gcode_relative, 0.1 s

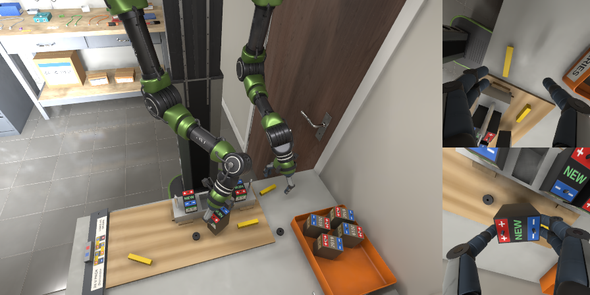R 490 -41 145, -1 0 -100, -49 87 0, 63, tips 0 -37 145, 12 43 147, -12 42 147. L 393 244 109, -4 -1 -100, 92 38 -4, 91, tips 0 55 146, 12 -53 147, -12 -53 147. Base. Camera 852 -163 901, -65 21 -73, 27 96 4

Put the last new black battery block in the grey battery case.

T1 G91 G1 X-16.2 Y-2.8 Z18.2 A0.0 B0.2 C9.0 S48.0
T1 M100 (index) 0.0 -0.9 -1.0
T1 M100 (middle) 0.0 -1.1 -1.0
T2 G91 G1 X-4.3 Y-1.5 Z-13.6 A-0.2 B0.2 C-1.4 S91.2
